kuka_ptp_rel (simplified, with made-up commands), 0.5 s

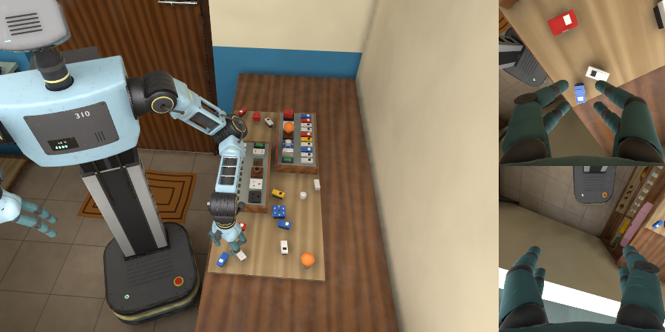R joints 127 44 -101 115 -60 92 159, 380 -130 427, 0 0 -100, 0 100 0, 112, tips 19 -66 131, 19 66 131, -19 66 131, -19 -66 131. L joints -6 45 -7 115 -136 98 60, 364 334 97, -1 1 -100, 79 62 0, 37, tips 18 26 131, 19 -26 131, -19 -26 131, -19 26 131. Torso joints 807. Base. Camera 926 226 1132, -62 20 -76, 30 95 0

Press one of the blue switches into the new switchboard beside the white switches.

R: PTP_REL {A1 0.03, A2 -0.01, A3 0.03, A4 -0.11, A5 0.05, A6 0.08, A7 -0.07}
L: PTP_REL {A1 2.77, A2 1.14, A3 -4.58, A4 -1.85, A5 0.37, A6 -2.36, A7 4.20}
L: GRIP(36.4)
